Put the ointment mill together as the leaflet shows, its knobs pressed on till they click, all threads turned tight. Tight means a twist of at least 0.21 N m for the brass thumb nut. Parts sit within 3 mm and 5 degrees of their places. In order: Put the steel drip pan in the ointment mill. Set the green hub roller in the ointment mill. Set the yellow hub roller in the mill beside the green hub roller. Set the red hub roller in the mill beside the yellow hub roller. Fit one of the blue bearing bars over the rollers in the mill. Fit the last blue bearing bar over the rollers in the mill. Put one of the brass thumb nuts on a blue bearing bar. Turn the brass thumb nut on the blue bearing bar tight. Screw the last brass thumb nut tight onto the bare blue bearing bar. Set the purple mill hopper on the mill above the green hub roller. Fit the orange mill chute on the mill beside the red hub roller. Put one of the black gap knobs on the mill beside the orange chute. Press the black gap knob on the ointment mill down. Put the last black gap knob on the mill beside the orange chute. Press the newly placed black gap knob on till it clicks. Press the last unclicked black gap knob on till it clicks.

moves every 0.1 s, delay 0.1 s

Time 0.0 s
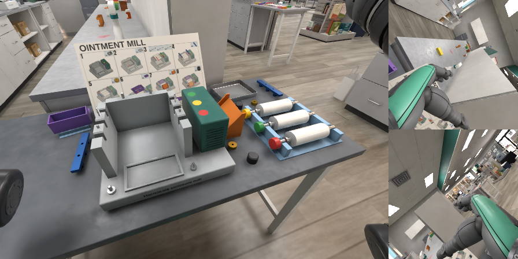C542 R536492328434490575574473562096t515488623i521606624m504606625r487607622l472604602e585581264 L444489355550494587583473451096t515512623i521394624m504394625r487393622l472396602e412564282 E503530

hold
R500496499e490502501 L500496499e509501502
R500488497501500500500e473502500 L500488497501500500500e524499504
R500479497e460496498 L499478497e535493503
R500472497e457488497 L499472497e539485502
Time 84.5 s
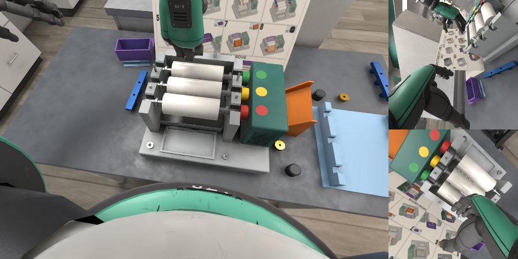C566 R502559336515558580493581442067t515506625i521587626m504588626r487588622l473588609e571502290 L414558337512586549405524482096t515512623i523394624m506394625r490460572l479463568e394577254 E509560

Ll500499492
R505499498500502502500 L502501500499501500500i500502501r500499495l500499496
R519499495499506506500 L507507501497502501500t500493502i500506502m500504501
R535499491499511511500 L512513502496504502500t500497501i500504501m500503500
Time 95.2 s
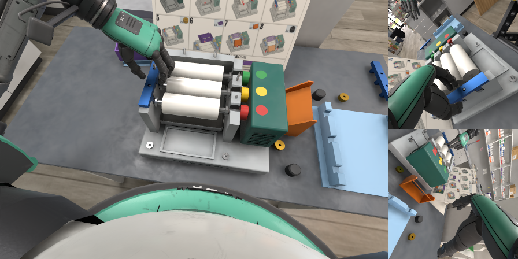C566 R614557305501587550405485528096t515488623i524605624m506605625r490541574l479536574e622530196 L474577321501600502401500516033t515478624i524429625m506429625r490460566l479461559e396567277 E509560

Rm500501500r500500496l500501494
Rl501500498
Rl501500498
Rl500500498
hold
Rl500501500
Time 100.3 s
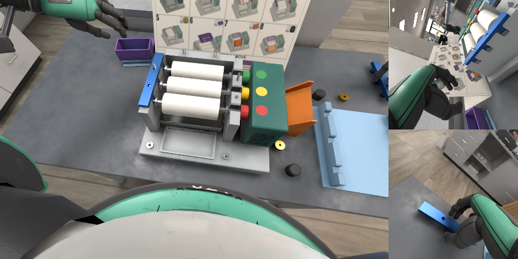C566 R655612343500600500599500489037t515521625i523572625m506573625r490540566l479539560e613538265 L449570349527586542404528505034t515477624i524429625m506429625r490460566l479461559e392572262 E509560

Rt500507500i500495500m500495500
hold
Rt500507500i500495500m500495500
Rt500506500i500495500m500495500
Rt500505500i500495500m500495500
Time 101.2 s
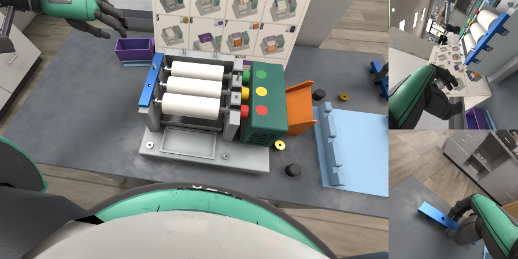C566 R655612343500600500599500489020t515529625i524564626m506564626r490540566l478539560e613538265 L449570349527586542404528505034t515477624i524429625m506429625r490460566l479461559e392572262 E509560

Rt502525491i499490496m499490495
Rt502522492r500500497l501501497
Ri498489497r500500497
Rl500500498
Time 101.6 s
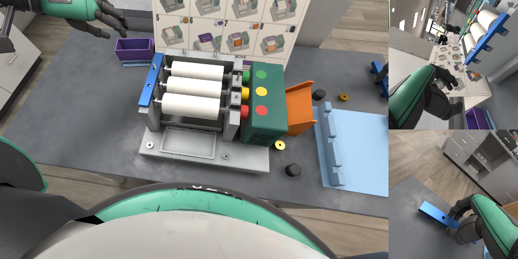C566 R655612343500600500599500489017t515532624i524564625m506564625r490540562l479540556e613538265 L449570348527586542404528505034t515477624i524429625m506429625r490460566l479461559e392572262 E509560

Rr500500497l500500498
hold
R500495500i499488496r500501497l500501498e501494500 L500496499
R500485500 L500487499
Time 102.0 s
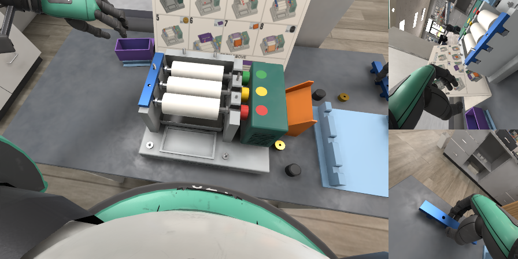C566 R655612343500600500599500489017t515533624i523564625m506564625r490540559l479540553e613538265 L449569348527587542404528505034t515477624i524429625m506429625r490460566l479461559e392572262 E509560

R500476500 L500483500
R500474499r500501499l500501498 L500488500
R500480499
R499489500
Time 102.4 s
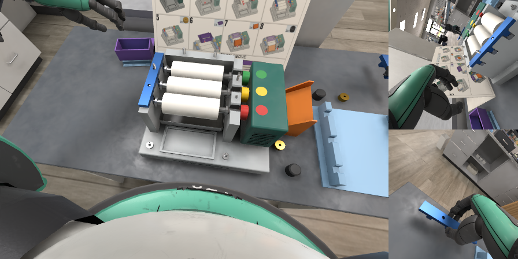C566 R655603343500600500599500490017t515532624i523564625m506564625r490541557l478541551e615534263 L449565348527586542404528505034t515477624i524429625m506429625r490460566l479461559e391570264 E509560

Rr499501499
hold
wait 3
R500500499 L499499499
hold
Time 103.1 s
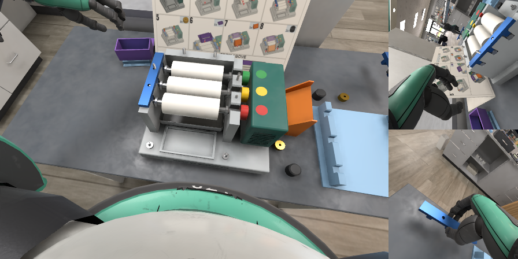C566 R655602343500600500599500490017t515532624i523564625m506564625r490542556l478542551e615533263 L449565348527586542404528505034t515477624i524429625m506429625r490460566l479461559e391570264 E509560

R501499499
hold
hold
hold
B496495500
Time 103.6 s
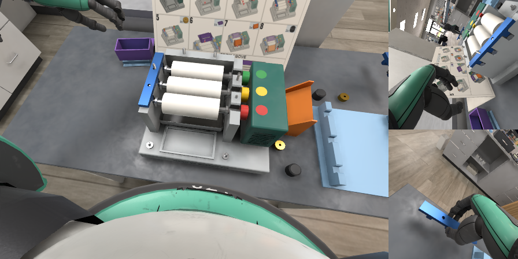C566 R655602342500600500599500490017t515532624i523564625m506564625r490542556l478542551e615533263 L449564348527586542404528505034t515477624i524429625m506429625r490460566l479461559e391570264 E509560

B489487500
B481477500
B476471500
B474469499
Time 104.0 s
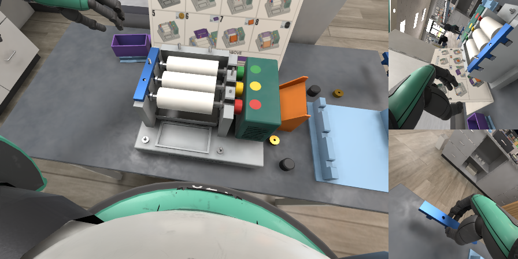C566 R655602342500600500599500490017t515532624i523564625m506564625r490542556l478542551e615533262 L449565348527587542404528505034t515477624i524429625m506429625r490460566l479461559e392570264 E509560

B477472499
B484480500
B493491501
hold
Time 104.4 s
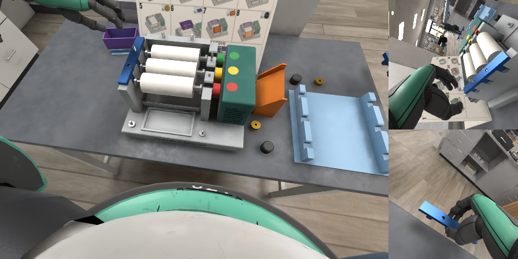C566 R655602343500600500599500490017t515532624i523564625m506564625r490542556l478542551e614533264 L449564348527586543404527505034t515477624i524429625m506429625r490460566l479461559e390570265 E509560

hold
hold
hold
hold
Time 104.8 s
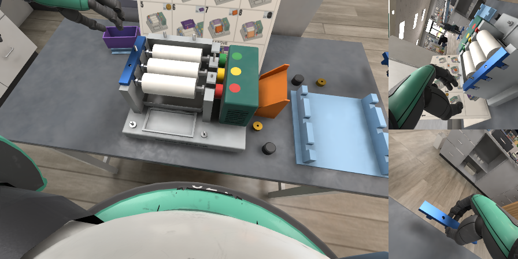C566 R655602342500600500599500490017t515532624i523564625m506564625r490542556l478542551e615533262 L449565348527586542404528505034t515477624i524429625m506429625r490460566l479461559e391570264 E509560

hold
hold
hold
R485495499500491500500
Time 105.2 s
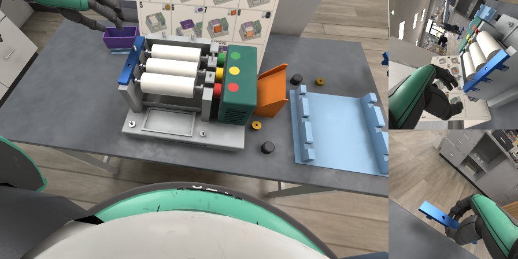C566 R655602342500600500599500490017t515532624i523564625m506564625r490542556l478542551e615533262 L449565348527586542404528505034t515477624i524429625m506429625r490460566l479461559e391570264 E509560

R469490496500481500500
R457486494500474500500
R452484494500471500500
R449484495500470500500
